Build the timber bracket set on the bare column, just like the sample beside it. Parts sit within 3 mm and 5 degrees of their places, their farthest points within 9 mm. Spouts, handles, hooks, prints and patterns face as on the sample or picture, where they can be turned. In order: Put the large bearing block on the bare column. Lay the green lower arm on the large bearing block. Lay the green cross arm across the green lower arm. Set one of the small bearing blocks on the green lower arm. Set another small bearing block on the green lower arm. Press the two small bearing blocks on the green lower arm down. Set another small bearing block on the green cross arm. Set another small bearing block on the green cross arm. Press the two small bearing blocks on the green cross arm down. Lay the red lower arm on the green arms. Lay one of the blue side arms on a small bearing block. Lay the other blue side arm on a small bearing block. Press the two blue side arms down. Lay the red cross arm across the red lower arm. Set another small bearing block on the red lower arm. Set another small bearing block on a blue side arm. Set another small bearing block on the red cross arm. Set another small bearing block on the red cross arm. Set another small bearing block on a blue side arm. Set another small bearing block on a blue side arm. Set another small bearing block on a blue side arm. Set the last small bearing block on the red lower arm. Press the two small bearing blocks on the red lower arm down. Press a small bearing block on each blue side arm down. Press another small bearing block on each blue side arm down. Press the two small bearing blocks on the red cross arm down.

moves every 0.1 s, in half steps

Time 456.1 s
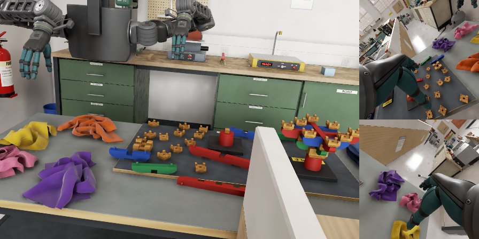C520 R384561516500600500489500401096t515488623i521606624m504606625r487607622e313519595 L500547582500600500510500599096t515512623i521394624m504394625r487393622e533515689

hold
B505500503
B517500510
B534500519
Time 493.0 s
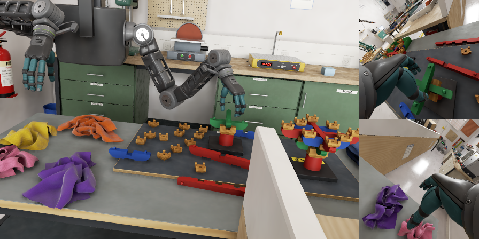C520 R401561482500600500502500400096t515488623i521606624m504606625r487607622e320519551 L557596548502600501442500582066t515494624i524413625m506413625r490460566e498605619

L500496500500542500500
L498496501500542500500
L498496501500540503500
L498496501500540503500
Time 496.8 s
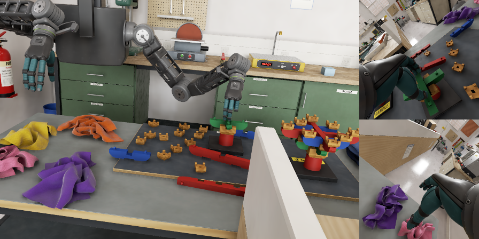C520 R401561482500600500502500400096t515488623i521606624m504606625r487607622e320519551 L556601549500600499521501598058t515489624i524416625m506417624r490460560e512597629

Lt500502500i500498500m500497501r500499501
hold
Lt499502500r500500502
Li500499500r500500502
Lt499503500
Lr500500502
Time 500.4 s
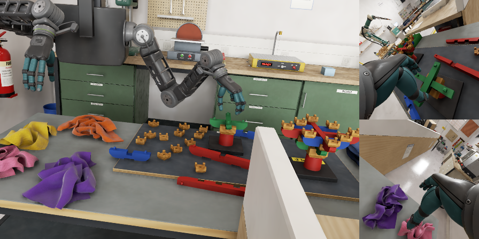C520 R401561482500600500502500400096t515488623i521606624m504606625r487607622e320519551 L557596552510599499425508565066t515494624i524413625m506413625r490460566e499606630

L499500508495460496500
L500500507495460496500
L500502507496462498500
L499502506496462498500
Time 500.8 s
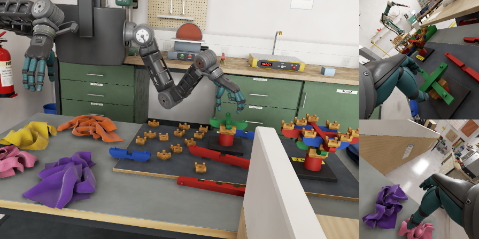C520 R401561482500600500502500400096t515488623i521606624m504606625r487607622e320519551 L557596554513599499411512545066t515494624i524413625m506413625r490460566e496608627

L499504506495462496500
L499504506495462496500
L499504506496468498500
L499504506497476500500
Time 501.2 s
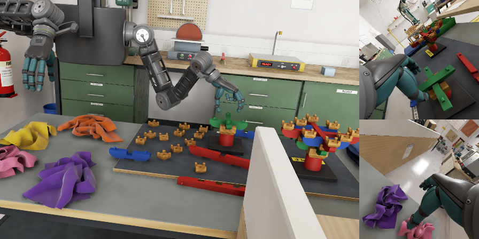C520 R401561482500600500502500400096t515488623i521606624m504606625r487607622e320519551 L557596555515599499403515517066t515494624i524413625m506413625r490460566e493609624

L501506504
L501508504500496500500
hold
hold
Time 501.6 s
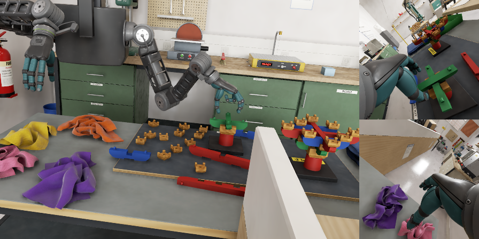C520 R401561482500600500502500400096t515488623i521606624m504606625r487607622e320519551 L557597556516599499402516512066t515494624i524413625m506413625r490460566e492609623

hold
L500520500499502491500t500493500i500506500m500506500
L500536500498502484500t500487500i500512500m500512500
L501542502498502487500t500487500i500512500m500512500
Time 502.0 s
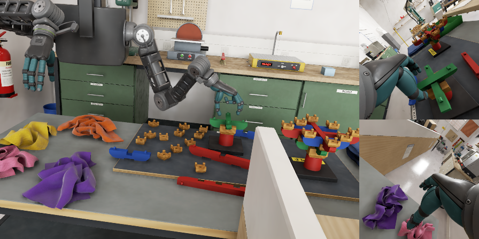C520 R401561482500600500502500400096t515488623i521606624m504606625r487607622e320519551 L557601556521598499403521512054t515488624i524418625m506418625r490460566e490611627

L503528500t500489500i500512500m500512500
L506516498t500491500i500512500m500512500e499502513
L503508498t500491500i500512500m500512500
Lt500491500i500512500m500512500
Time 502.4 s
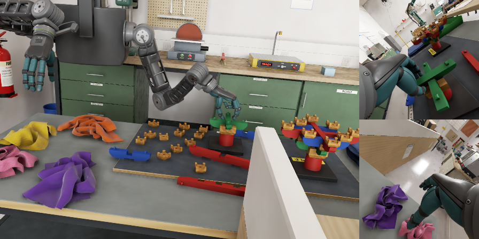C520 R401561482500600500502500400096t515488623i521606624m504606625r487607622e320520551 L558605556523597498404523513030t515477624i524432625m506432625r490460566e488611630

L500500500501500502500t500490500i500505500m500505500
L504498499502502513500t500497500i500501500m500501500
L506496498505502528500t500495498i499503498m500503498r500500499
L509496499505502535500t501489496i499507498m499507497r500500497
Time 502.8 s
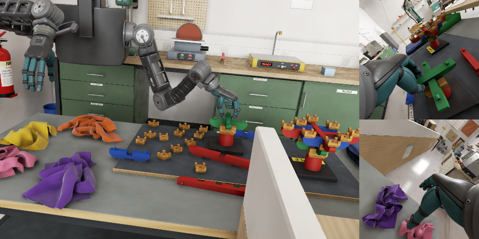C520 R401561482500600500502500400096t515488623i521606624m504606625r487607622e320519551 L558605556514599499402514514017t515471625i524438625m506438626r490460566e490610627

L509496499505502535500t502484494i499509497m499509496
L504502499503502525500r500500497
L500506500t501483495i498510497m500509497r500500497
hold
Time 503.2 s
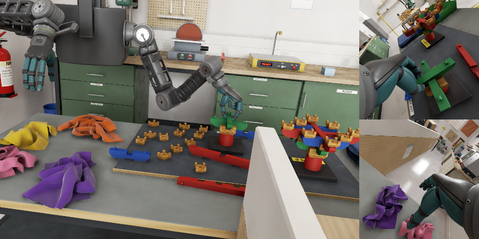C520 R401561482500600500502500400096t515488623i521606624m504606625r487607622e320519551 L559605556497600501401497515015t515470624i524440625m506440625r490460562e493608620

Lr500500497
Lr500499497
hold
hold
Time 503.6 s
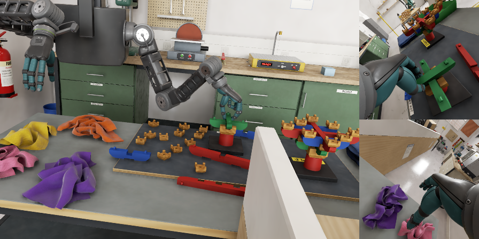C520 R401561482500600500502500400096t515488623i521606624m504606625r487607622e320519551 L559605556497600501401497515015t515471624i523441625m506441625r490459558e493608620

L502502499503502510500t501482494i499508497r500499498
L502502499504504519500
L503504498508504521500
L500506497509502516500i499508498r500499499
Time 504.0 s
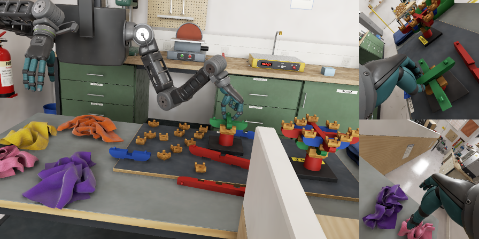C520 R401561482500600500502500400096t515488623i521606624m504606625r487607622e320519551 L559605556490599503402489516015t515471624i523441625m506441625r490458556e495607617

L499506498507502510500
hold
hold
hold
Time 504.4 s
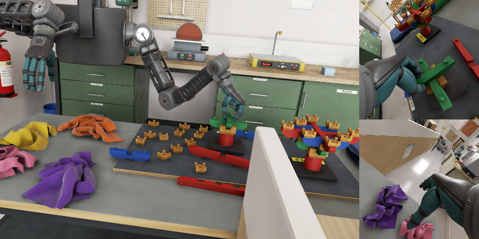C520 R401561482500600500502500400096t515488623i521606624m504606625r487607622e320520551 L559605556484598507403483516015t515471624i524440625m506441625r490457556e497605615

L497502500t501491498i499504499m500504499
L500500500500500500500t500501500i500501500m500501500
Lt500502500i500498500m500498500
L500498500t500504500i500496500m500496500
L498490501t500509500i500487500m500486500r500501502
L500480500t500521500i500475499m500475499r500501505
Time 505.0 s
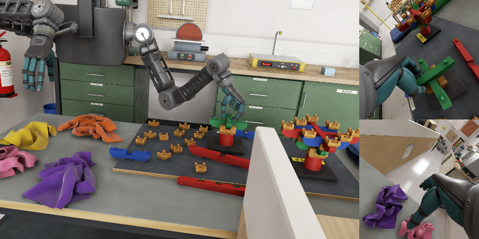C520 R401561482500600500502500400096t515488623i521606624m504606625r487607622e320520551 L559604556484598507403483516032t515478624i524431626m507431626r490458557e497605615

L500474500497508500500t500518500i500477500m500477500r500501506
L500476500496518498500i500486500r500501506
L500482500493528497500r500501505
L500488500492534499500r500501504
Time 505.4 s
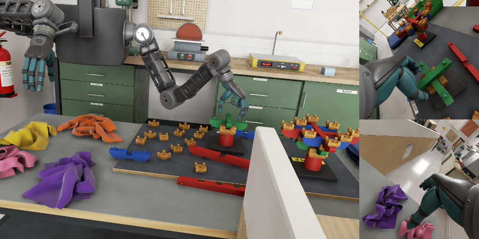C520 R401561482500600500502500400096t515488623i521606624m504606625r487607622e320519551 L559600556486599505406485530066t515494624i524413626m507412625r490459564e499604616

L499492498492538499500
L499494498492538499500
L496494498493538497500
L498494497493538497500
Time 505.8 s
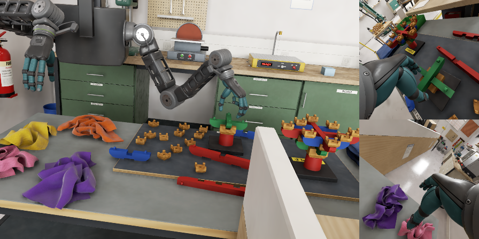C520 R401561482500600500502500400096t515488623i521606624m504606625r487607622e320519551 L559599555488599504417488555066t515494624i524413626m507412625r490460566e499605619

L498494497492538496500
L498494497490538497500
L497496495493538497500
L498496494493538497500
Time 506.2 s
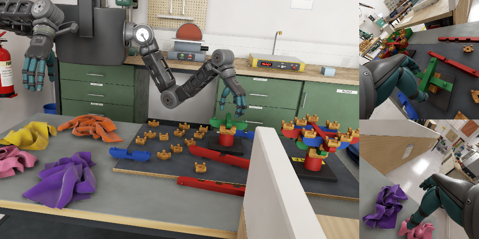C520 R401561482500600500502500400096t515488623i521606624m504606625r487607622e320520551 L558598554491600502435493575066t515494624i524413626m507412625r490460566e499605621

L498496494493538497500
L497496495493538497500
L497496495495538496500
L498496494495536496500
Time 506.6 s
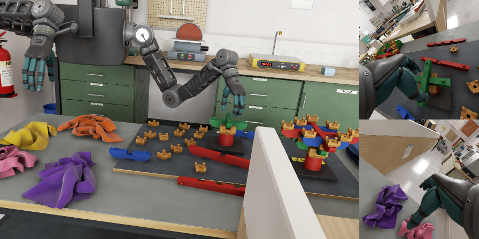C520 R401561482500600500502500400096t515488623i521606624m504606625r487607622e320520551 L558597553493600500454497589066t515494624i524413626m507412625r490460566e501604622

L498496494495536496500
L495498493494538495500
L495498493494538495500
L497498492497538495500
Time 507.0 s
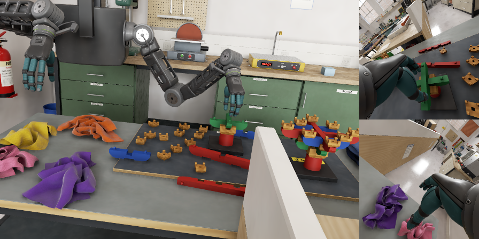C520 R401561482500600500502500400096t515488623i521606624m504606625r487607622e320520551 L557596552496600497482502598066t515494624i524413626m507412625r490460566e503603623

L497498492497538495500
L497498492497538495500
L497498495497538495500
L497500495497536495500e526482513
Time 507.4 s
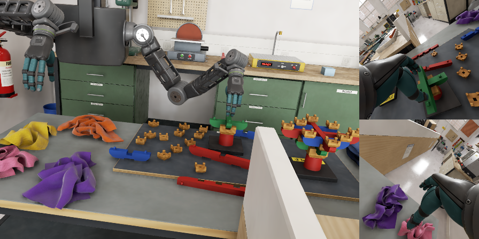C520 R401561482500600500502500400096t515488623i521606624m504606625r487607622e320519551 L557596550499600496509504600066t515494624i524413626m507412625r490460566e507600623

L498500494497532495500e530480525
L497504495498524497500
L497516495499514498500
L497528495
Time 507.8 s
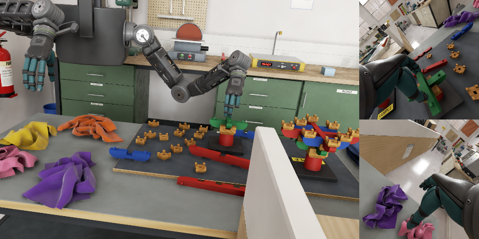C520 R401561482500600500502500400096t515488623i521606624m504606625r487607622e320520551 L556597549500600495523505597066t515494624i524413626m507412625r490460566e511598626

L496532498
L498526501503500500500
L500520500506500501500
L500524500
